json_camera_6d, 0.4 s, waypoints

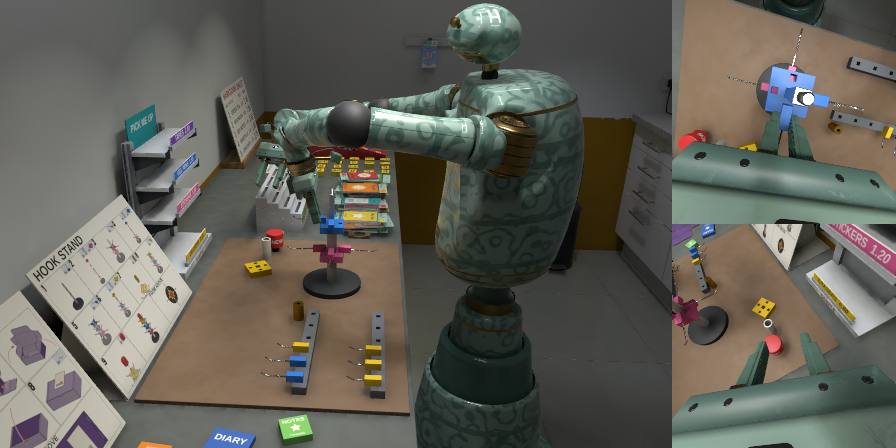R -198 -119 1738, -27 90 -34, -93 -14 35, 45. L -48 -17 1486, 25 90 36, -5 39 -92, 13. Base. Camera 1549, 0 -92 -38
{"right": {"position": [-0.198, -0.119, 1.738], "rotation": [-0.265, -0.408, -0.874, -0.926, -0.144, 0.348], "gripper": 0.045}, "left": {"position": [-0.048, -0.017, 1.486], "rotation": [0.967, -0.214, -0.139, -0.047, 0.385, -0.922], "gripper": 0.013}, "base": [0.000, 0.000, 0.000]}

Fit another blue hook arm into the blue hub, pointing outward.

{"right": {"position": [-0.197, -0.118, 1.739], "rotation": [-0.265, -0.408, -0.874, -0.926, -0.144, 0.348], "gripper": 0.045}, "left": {"position": [-0.048, -0.017, 1.485], "rotation": [0.967, -0.214, -0.139, -0.047, 0.386, -0.922], "gripper": 0.030}, "base": [0.000, 0.000, -0.001]}
